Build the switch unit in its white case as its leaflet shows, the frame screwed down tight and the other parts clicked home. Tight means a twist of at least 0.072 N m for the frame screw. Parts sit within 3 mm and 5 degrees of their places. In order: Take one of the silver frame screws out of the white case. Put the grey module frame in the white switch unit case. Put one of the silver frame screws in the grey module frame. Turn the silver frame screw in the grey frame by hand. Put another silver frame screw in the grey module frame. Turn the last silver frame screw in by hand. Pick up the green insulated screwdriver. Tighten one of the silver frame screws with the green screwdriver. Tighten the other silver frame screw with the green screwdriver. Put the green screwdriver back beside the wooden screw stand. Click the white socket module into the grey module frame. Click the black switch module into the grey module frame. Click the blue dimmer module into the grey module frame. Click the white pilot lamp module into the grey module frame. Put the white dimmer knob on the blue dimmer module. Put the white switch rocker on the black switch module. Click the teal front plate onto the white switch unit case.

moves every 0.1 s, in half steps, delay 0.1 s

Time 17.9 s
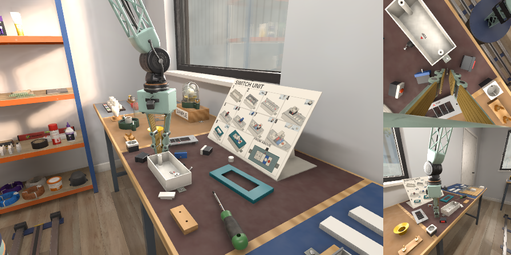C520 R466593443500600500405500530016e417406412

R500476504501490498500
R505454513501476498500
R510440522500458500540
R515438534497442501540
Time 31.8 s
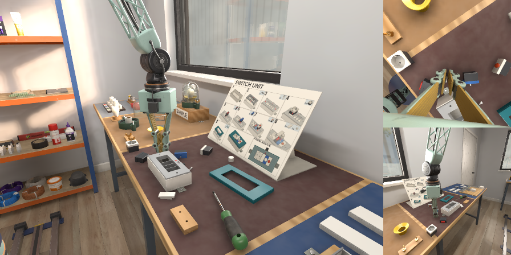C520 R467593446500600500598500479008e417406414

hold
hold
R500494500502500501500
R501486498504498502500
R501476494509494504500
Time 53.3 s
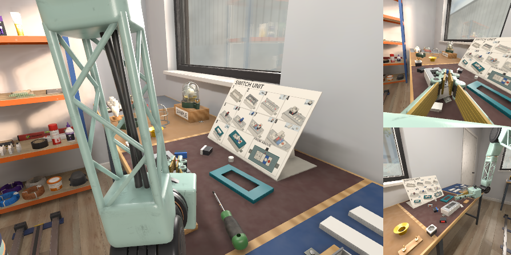C520 R486577388502515599600503497007e462449312

R500512500
R502512501
R500510500
R500514500
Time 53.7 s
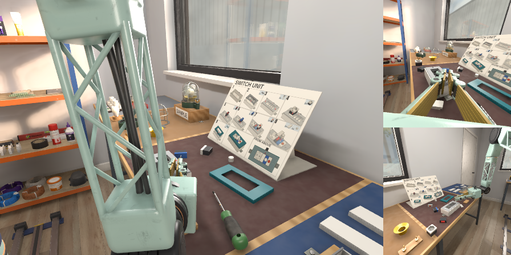C520 R486579388502515599600504497007e462450312

R500500500
hold
hold
hold
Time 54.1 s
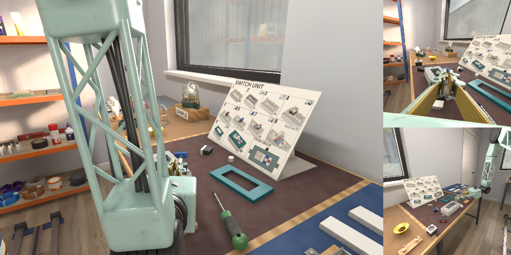C520 R485579388502516599600504497007e462450312

hold
hold
hold
R500496500
R500494500
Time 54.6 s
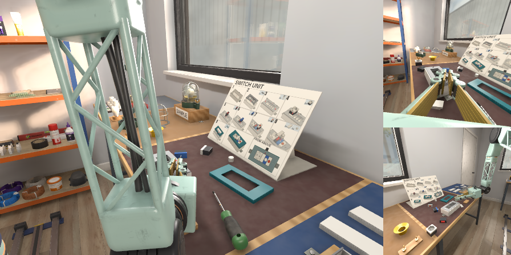C520 R486579388502516599600504497007e462450312

R500490500
R500492500
hold
R500498500
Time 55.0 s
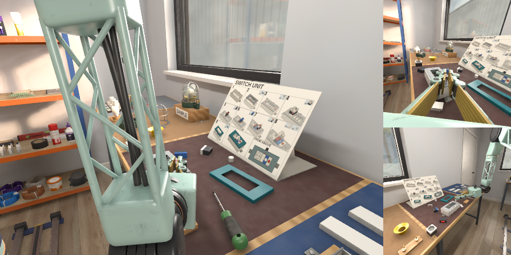C520 R486577388502516599600504497007e461448312

hold
R500500500
hold
hold
hold
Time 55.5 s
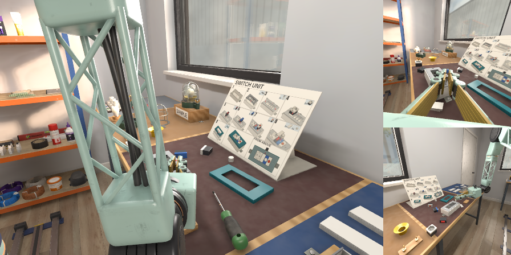C520 R486577388502516599600504497007e461448312

R500502500
R501504503
R501508503501500498500
R499510502
R500510500
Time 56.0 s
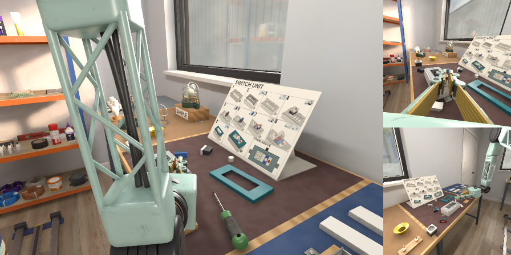C520 R486578388502516599600504497007e462449312

R500510500
R500512500
R500512500
R500514500
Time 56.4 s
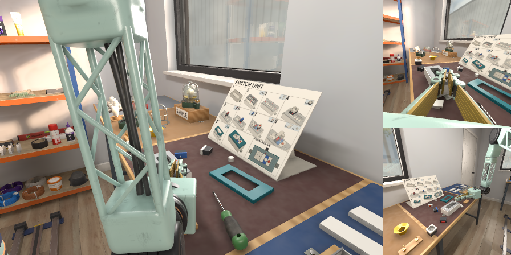C520 R485580388502515599600504497007e463451312

R501512498
hold
hold
R503500499
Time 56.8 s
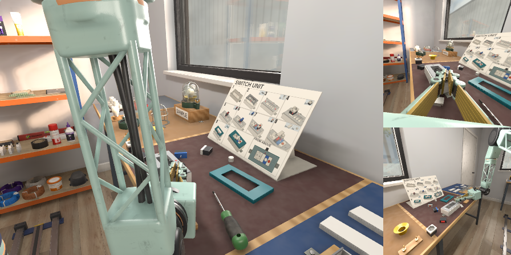C520 R485582388502515599600504497008e464453311

hold
R500500500
hold
hold
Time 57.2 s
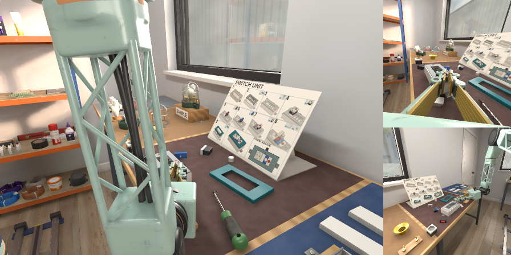C520 R485582388502515599600504497008e464453311

hold
R500500500500500500511
hold
hold
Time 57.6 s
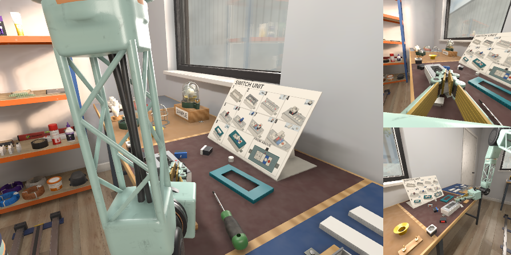C520 R485582388502515599600504497007e464453311

hold
hold
hold
R503496499496496500500
R505492498489490499500
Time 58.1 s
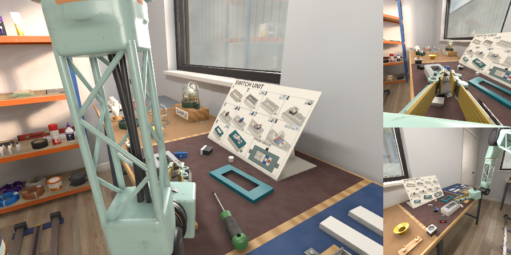C520 R485582388503515599600504497019e464453311

R504488500477480498500
R503488504461472497494
R504488506447468495500
R504490506439466493500
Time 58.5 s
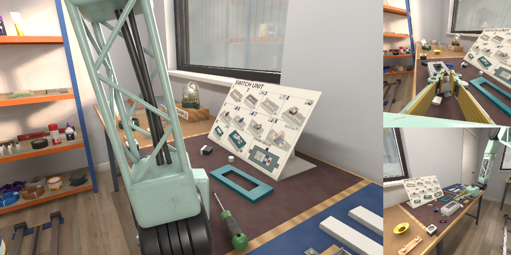C520 R486580388490531595599503510019e460442319

R504492506435468492500
R504494506434472489500
R501494507432476484500
R500496509432478479500
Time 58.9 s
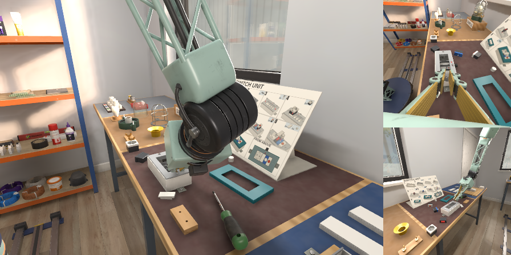C520 R487579389473568568595507531013e447421341

R498496510436480477500
R498500510438482471500
R494500508445482467500
R494500508453484465500
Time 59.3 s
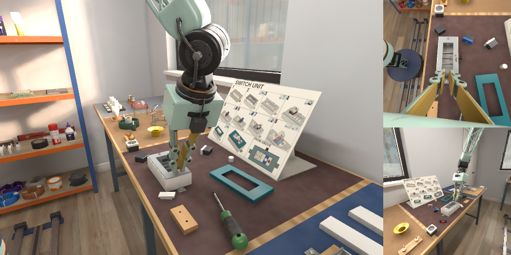C520 R487578391480594527591508541013e431405364

R496502505465488470500
R496502505480492482500
R498502504491496491500
hold
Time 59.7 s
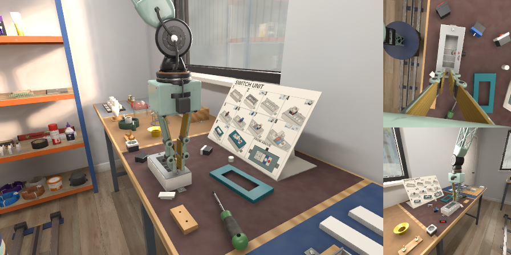C520 R486579392499600502588500548013e420398376

R500500500498500499500
hold
hold
hold
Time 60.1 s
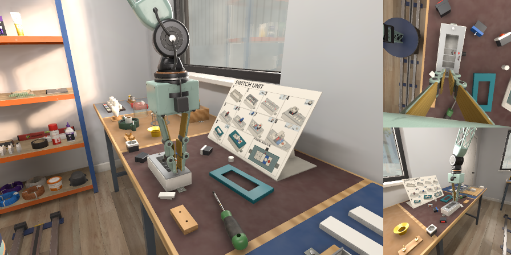C520 R485579392500600500588500548013e419398377

R497504505
R494508513
R491512515
R491510514
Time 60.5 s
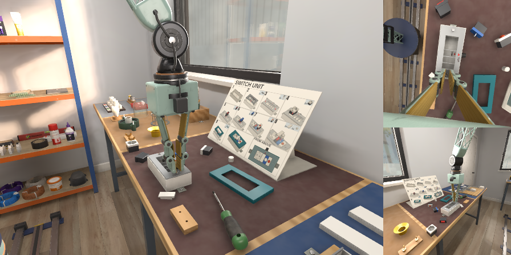C520 R485580394500600500588500548013e420398378

R491506505
R492502494
R504500473
R518500458
